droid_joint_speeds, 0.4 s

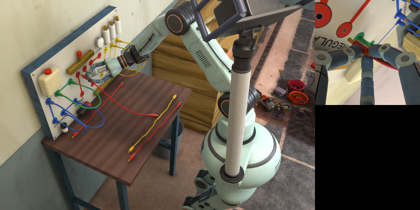R joints 12 35 103 -75 -63 -67, 632 80 1064, 62 74 -26, -78 58 -22, 9, tips 0 -18 146, 12 4 147, -7 3 147. Torso joints 289. Base. Camera -132 911 1948, 32 -64 -70, -89 -45 1

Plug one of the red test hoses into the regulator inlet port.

[0.00, 0.03, -0.06, -0.01, 0.01, 0.03, 1.00, 0.000, 0.000, 0.000, 0.000, 0.000, 0.000, 0.004, -0.001, -0.002, 0.000, 0.000, 0.000, 0.000]
